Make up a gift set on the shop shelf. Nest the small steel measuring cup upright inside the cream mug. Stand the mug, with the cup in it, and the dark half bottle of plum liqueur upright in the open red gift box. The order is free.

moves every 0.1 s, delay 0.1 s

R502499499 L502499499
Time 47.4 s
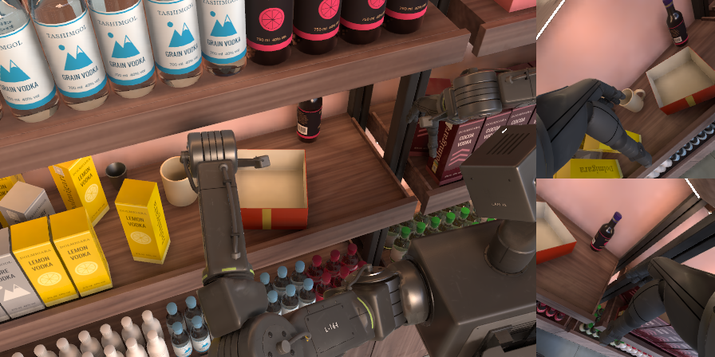C548 R574690448500600500475500597081t513490603i518589604m503590605r489590602l476588586e656640426 L475690418500600500526500403081t513510603i518411604m503410605r489410602l476412586e495668325

hold
Li501500500r500509501l500502501
Lm501500500r500536496l502520506
Li502500500m502500500r502554473l505545497
Lr502544457l506552473
R502500499 Lr502521462l504533460
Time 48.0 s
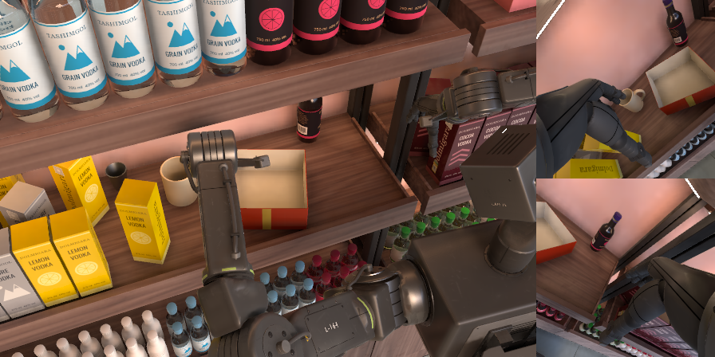C548 R573690448500600500475500597081t513490603i518589604m503590605r489590602l476588586e656640426 L475690418500600500526500403081t513510603i519411604m505410605r490457588l479446589e495668325

hold
Ll500500488
Li500501500r500499495l500499496
L500501501t500494501i500509501m500506500
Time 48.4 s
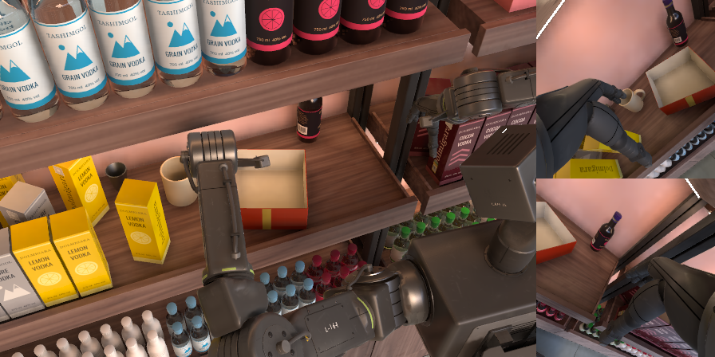C548 R574690448500600500475500597081t513490603i518589604m503590605r489590602l476588586e656640426 L475690418500600500526500403081t513511603i520411604m505410605r491467559l482468552e495668325

L499505503501499501500t500489501i500514501m500512500
L495512509503497501500t500489501i500514501m500512500
L491521516504494502500t500488500i500512500m500512500
L485530525506492502500t500488500i500511500m500512500
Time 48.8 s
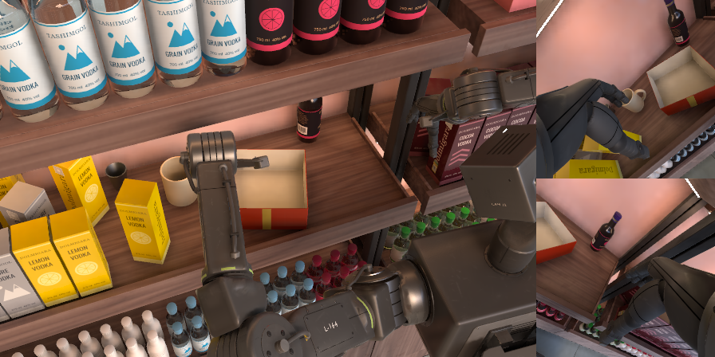C548 R574690448500600500475500597081t513490603i518589604m503590605r489590602l476588586e656640426 L474692419499600501527501404063t513500605i520426606m505422605r491466555l482467550e494668326

L481538532507490503500t500488500i500510500m500512500
L477543536508488503500t500487500i500512500m500512500e491491522
L473544538508487503500t500489500i500508500m500512500e491487529
L469542538507486503500t500490500i500506500m500505500
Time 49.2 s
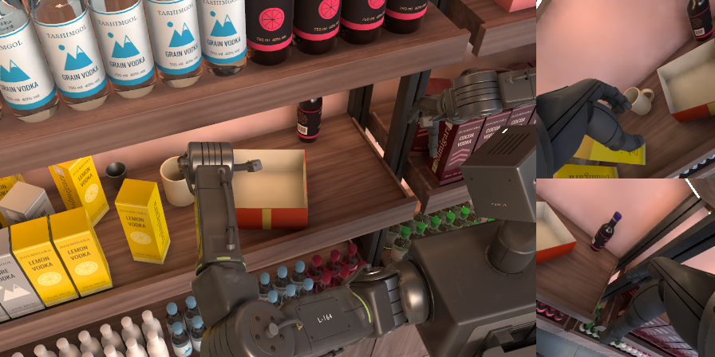C548 R574690448500600500475500597081t513490603i518589604m503590605r489590602l476588586e656640426 L467704430496600508538509408034t513485605i520440606m505437605r491466555l482467550e491666332

L464537538505484502500t500497500i500504500m500505500
L458532538504482502500t500497500m500504500
L453527538502480501500t500495499i500504499m500504499l500500499
L449524538501480501500t501482495i499509497m500509497r500500498l500500498
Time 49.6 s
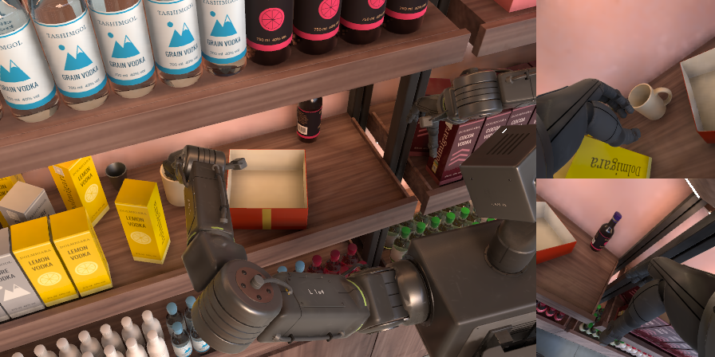C548 R574690448500600500475500597081t513490603i518589604m503590605r489590602l476588586e656640426 L455715442493599512553513416022t513479605i520445606m505444605r491466555l482467550e487662347

L447522538500479500500t500496499i500502499m500502499r501500500l500501500e486499563
L447522537500479500500t500503501i500497501m500498501r500500501e488503566
L447522537500478500500
L447521538500478501500
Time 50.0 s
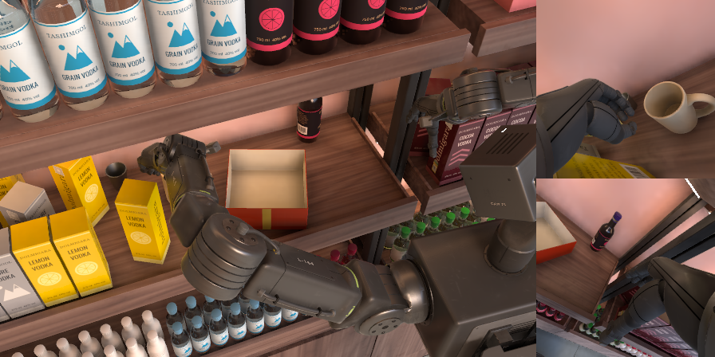C548 R573690448500600500475500597081t513490603i518589604m503590605r489590602l476588586e656640426 L438723453492599509570512430014t513473604i520447605m505446605r492466555l482468550e482663367

L447521538500478501500
L450520536501480501500
L455518532501482501500
L464514525501485501500
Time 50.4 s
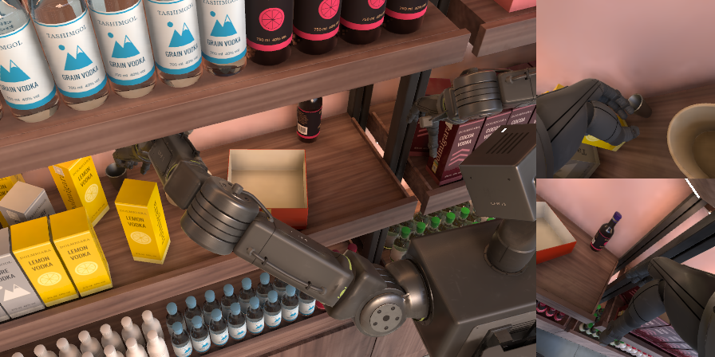C548 R574690449500600500475500597081t513490603i518589604m503590605r489590602l476588586e656640426 L421730465490599506584512447018t513476604i520445606m505445605r492466556l482468550e480670387

L475510518501489501500
L485506510
hold
hold
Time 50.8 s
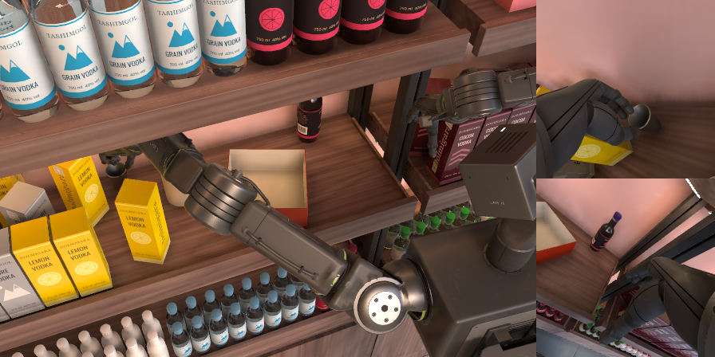C548 R573690449500600500475500597081t513490603i518589604m503590605r489590602l476588586e656640426 L413733471489599505589512457018t513476604i520445606m505445605r492466556l482468550e480676396

L501499500
hold
hold
hold
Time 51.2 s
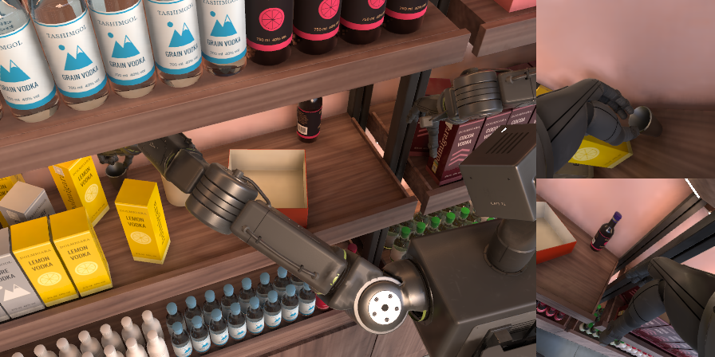C548 R574690448500600500475500597081t513490603i518589604m503590605r489590602l476588586e656640426 L412733471489599505590512457018t513476604i520445606m505445605r492466556l482468550e480677397

hold
hold
L503497498
L503497497
hold
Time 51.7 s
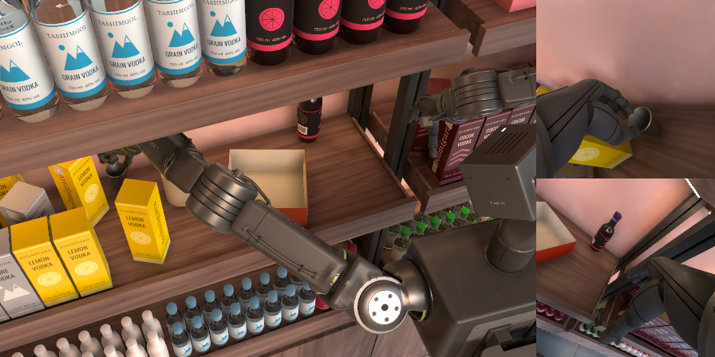C548 R574690448500600500475500597081t513490603i518589604m503590605r489590602l476588586e656640426 L413733471489599506590513457018t513476604i520445606m505445605r492466556l482468550e480676397

hold
hold
L502499499
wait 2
L502500499
L502502499
L502507500
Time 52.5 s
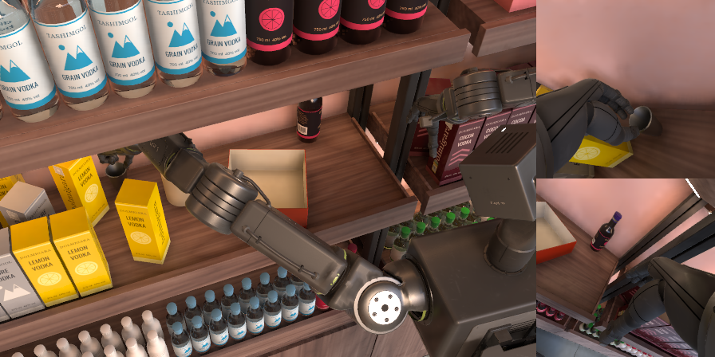C548 R574690448500600500475500597081t513490603i518589604m503590605r489590602l476588586e656640426 L413733471489599506590513457018t513476604i520445606m505445605r492466556l482468550e480676397

L502512500499499500500
L502517500
L502519500t500498500i500502500m500502500
L502519500t500495500i500506500m500505500
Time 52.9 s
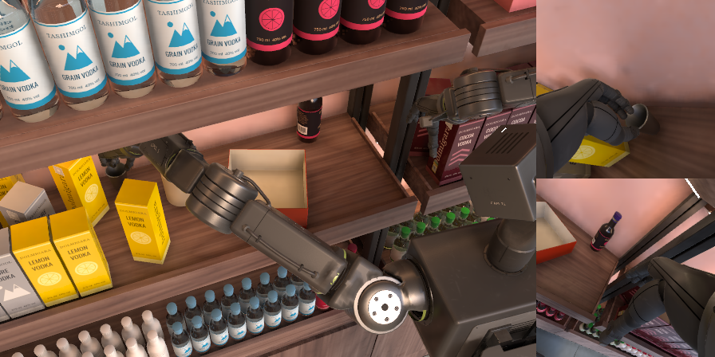C548 R574690448500600500475500597081t513490603i518589604m503590605r489590602l476588586e656640426 L413737471489599505590512458018t513476604i520445606m505445605r492466556l482468550e480678398

L502517499t500495500m500505500
L502512499t500495500i500506500m500505500
L501508498t500496500i500506500m500505500
L501504499t500496500i500506500m500505500
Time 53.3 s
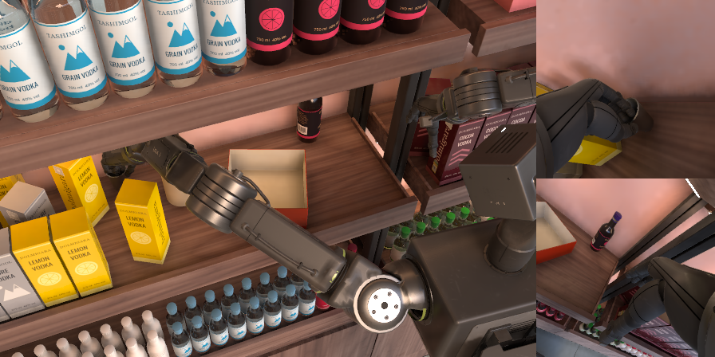C548 R574690448500600500475500597081t513490603i518589604m503590605r489590602l476588586e656640426 L413743471489599504590512458007t513471605i520452606m505450605r492466556l482468550e479679399

Lt500496500i500506500m500505500
L502500499t499500500i500501499m500506500
Lt500495498i499504498m500502499r500500499l501499499
Lt501489496i499504498m500502498r500500498l501499498
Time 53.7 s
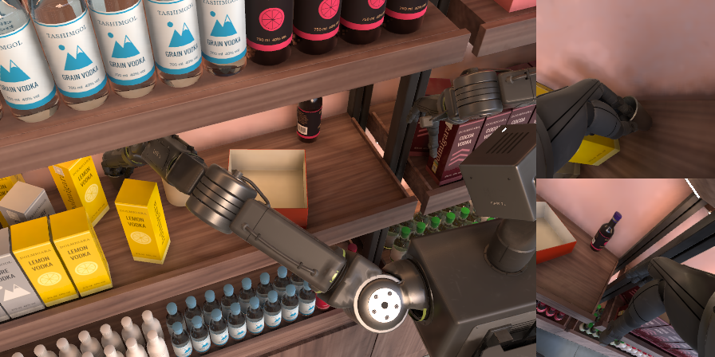C548 R574690448500600500475500597081t513490603i518589604m503590605r489590602l476588586e656640426 L413743471489599505590512458002t513471605i520457606m505456606r492466556l482468550e479680399

Lt502484494i499504498m500502497r500500497
Li500502499l501500498
L502497499t502486495m499504497r500500498l500500498
L502493498t502488496m499505498r500500498l500500498
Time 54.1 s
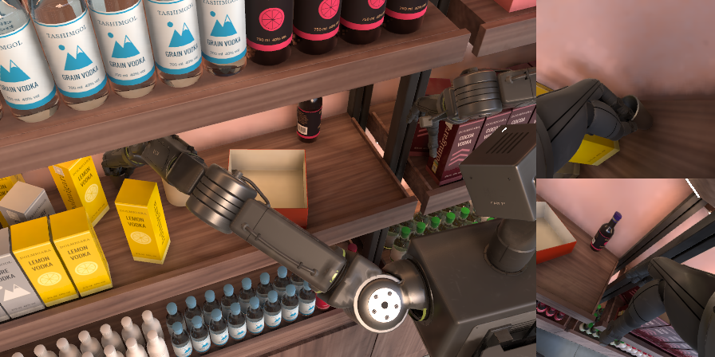C548 R574690448500600500475500597081t513490603i518589604m503590605r489590602l476588586e656640426 L413743471489599505590512458000t513469604i519458605m506454605r492466553l483467548e479680399

L506484496500503500500r500500498l500500498
L511475494499506499500e501486486
L520465489498511499500r500500498l500499498e501478475
L528457484497516499500e500475464
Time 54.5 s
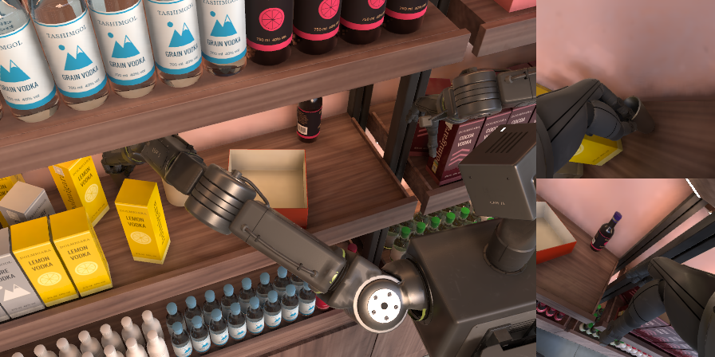C548 R573690449500600500475500597081t513490603i518589604m503590605r489590602l476588586e656640426 L414739471489599504588511455000t512469604i520458605m505454605r492466551l482467546e480676395

L535452480496520499500e499475455
L540450478496523499500t502487496r500499498l500499498e498480450
L541453479495525498500e498486453
L541458482495526498500
